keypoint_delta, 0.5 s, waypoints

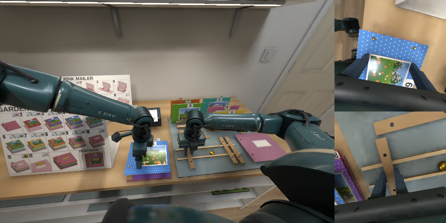R 104 485 311, 1 100 0, 99 -1 11, 19. L -115 440 272, -16 99 0, -7 -1 100, 94. Base. Camera 512, 0 61 80, 100 0 0

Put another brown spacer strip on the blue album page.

R500500500519499503481500498 L500507500501501490499500510 B500500500
